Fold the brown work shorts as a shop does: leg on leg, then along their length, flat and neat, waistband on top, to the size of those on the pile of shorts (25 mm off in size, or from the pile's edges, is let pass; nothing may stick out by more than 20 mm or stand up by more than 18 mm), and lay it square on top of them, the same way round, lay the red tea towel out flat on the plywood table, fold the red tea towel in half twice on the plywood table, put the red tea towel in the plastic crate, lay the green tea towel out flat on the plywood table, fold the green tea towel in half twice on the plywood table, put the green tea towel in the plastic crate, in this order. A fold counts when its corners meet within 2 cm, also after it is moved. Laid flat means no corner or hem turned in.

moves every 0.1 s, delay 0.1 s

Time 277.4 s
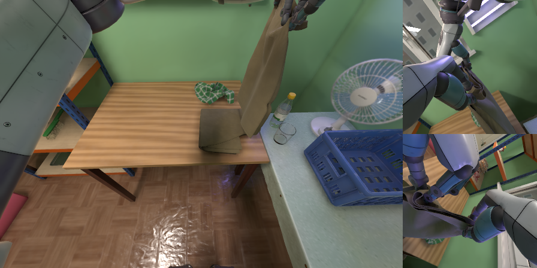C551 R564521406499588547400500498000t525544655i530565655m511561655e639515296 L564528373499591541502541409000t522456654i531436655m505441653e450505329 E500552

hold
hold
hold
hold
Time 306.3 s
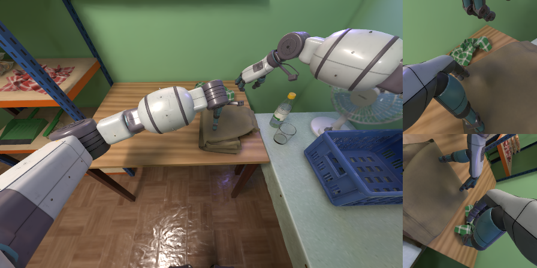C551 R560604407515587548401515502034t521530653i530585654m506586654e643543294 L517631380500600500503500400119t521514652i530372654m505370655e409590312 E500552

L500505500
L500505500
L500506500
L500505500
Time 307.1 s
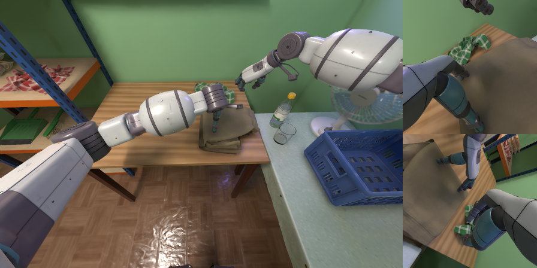C551 R560604407515587548401515502034t521530653i530585654m506586654e643543294 L517635380500600500503500400119t521514652i530372654m505370655e409592311 E500552

L500505500
L500505500
L500505500
L500505500
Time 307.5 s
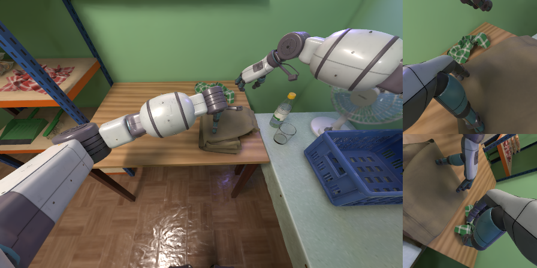C551 R560604407515587548401515502034t521530653i530585654m506586654e643543294 L517637380500600500503500400119t521514652i530372654m505370655e409593311 E500552

L499506500m501500500
L500500500
hold
Li500498499
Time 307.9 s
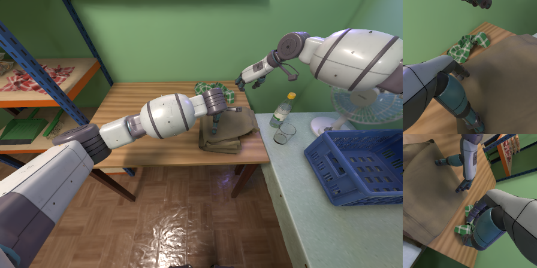C551 R560604407515587548401515502034t521530653i530585654m506586654e643543294 L517638380500600501503501400119t521514652i530372654m506369654e409593311 E500552

Lt501499500
Lm500501500
hold
hold
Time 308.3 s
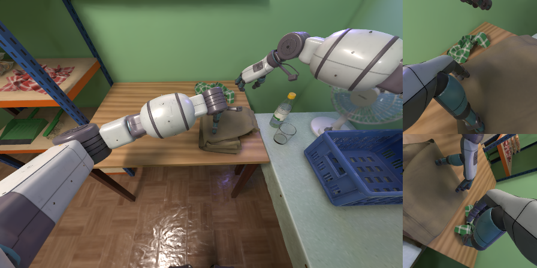C551 R560604407515587548401516502034t521530653i530585654m506586654e643543294 L517638380500600501503501400119t521514652i530374655m506370654e409593311 E500552

Li500495498
Li500494498
Li501493498
hold
Li500499500
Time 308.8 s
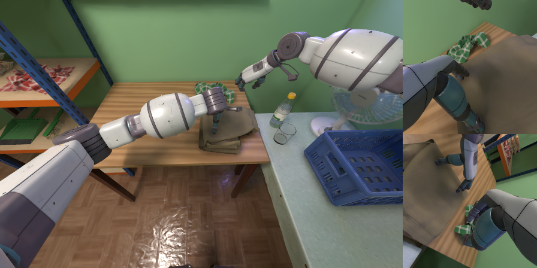C551 R560604407515587548401515502034t521530653i530585654m506586654e643543294 L517638380500600501503501400119t522514652i530369653m506370654e409593311 E500552

Li500502501
Lm499500500
Lt500500499
Lt500499499
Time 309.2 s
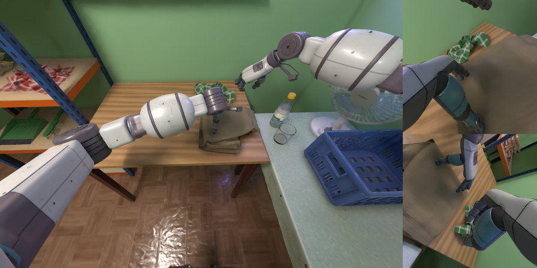C551 R560604407515587548401515502034t521530653i530585654m506586654e643543294 L517638380500600501503501400119t522514651i530370653m506370654e409593311 E500552

Lt500498500
Lt501496501m500501501
Lt501496501
Lt501496501
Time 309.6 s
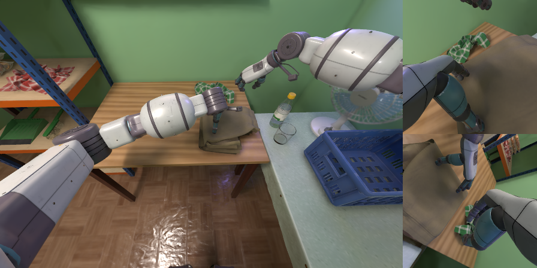C551 R560604407515587548401515502034t521530653i530585654m506586654e643543294 L517638380500600501503501400119t522511651i530370653m505369655e409593311 E500552

hold
hold
Lm501501500
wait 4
L498502500t499500500
L497502500
L495502500m500501499
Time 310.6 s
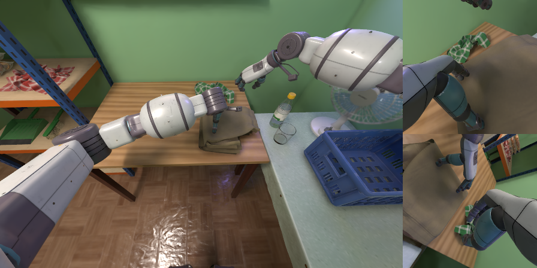C551 R560604407515587548401515502034t521530653i530585654m506586654e643543294 L517638380500600501503501400119t522509652i530370653m506370655e409593311 E500552

L494502500
L493502500m499500500
L493501500t499499500
L493501500m498500500
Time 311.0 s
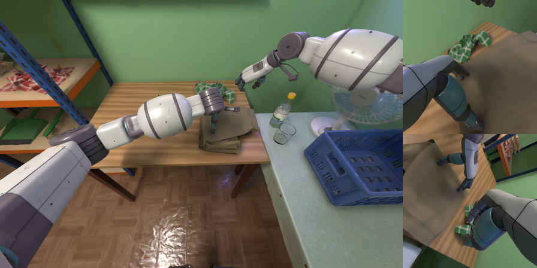C551 R560604407515587548401515502034t521530653i530585654m506586654e643543294 L515638380500600501502501400119t522509652i530370653m507370654e407593310 E500552

L493502500m498501500
L494502500
L495501500m498500501
hold
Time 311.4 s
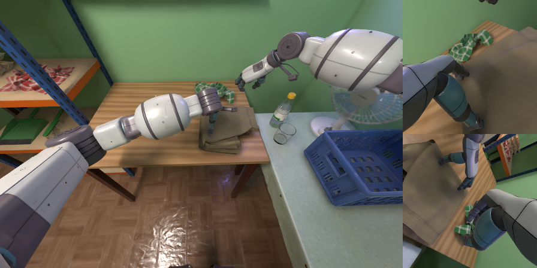C551 R560604407515587548401515502034t521530653i530585654m506586654e643543294 L512638380500600501502501400118t522508652i530370653m506370654e405593309 E500552

Lt500499501
hold
Lm498501500
Lt499501499
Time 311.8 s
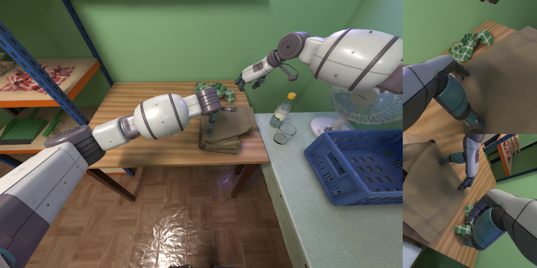C551 R560604407515587548401515502034t521530653i530585654m506586654e643543294 L512638380500600501502501400117t523508653i530370653m506370655e405593309 E500552

Lt499501499
hold
Lt499500500
Lt499499500m499500500
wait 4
Lt500499501
hold
hold
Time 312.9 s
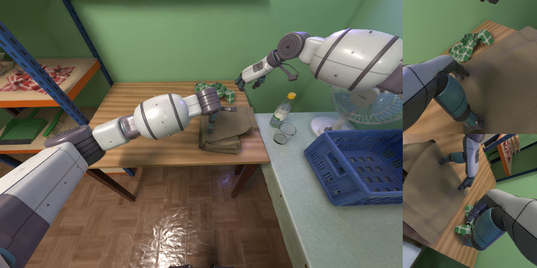C551 R560604407515587548401515502034t521530653i530585654m506586654e643543294 L512638380500600501502501400118t522508652i530370653m505370654e405593309 E500552

Lt499500499
Lt499501499
hold
Lt499499500
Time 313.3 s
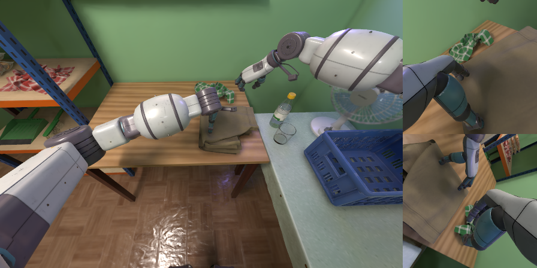C551 R560604407515587548401515502034t521530653i530585654m506586654e643543294 L512638380500600501502501400118t522508652i530370653m505370654e405593309 E500552

Lt499499501
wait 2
Lm500500501
Lt500501499
hold
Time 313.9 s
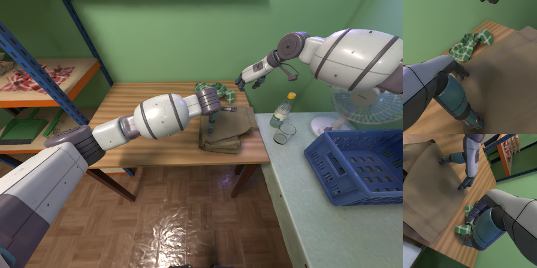C551 R560604407515587548401515502034t521530653i530585654m506586654e643543294 L512638380500600501502501400117t522507653i530370653m506370655e405593309 E500552

Lm499500500
L500502500
Lt499499500
L499502500
L497502500t499499501m499500499
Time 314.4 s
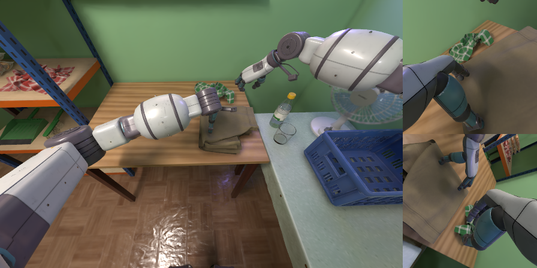C551 R560604407515587548401515502034t521530653i530585654m506586654e643543294 L512638380500600501502501400118t522508652i530370653m506370655e405593309 E500552

L495502500
L494502500
L493502500t499500499
L493502500t499501499
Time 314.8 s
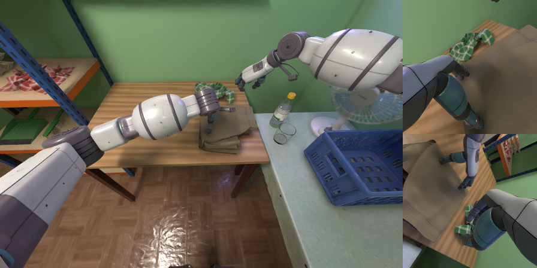C551 R560604407515587548401515502034t521530653i530585654m506586654e643543294 L510638380500600501502501400117t522507653i530370653m506369654e404593308 E500552

L492502500
L492501500t499500500i499501500
L492501500m499500501
L493501500
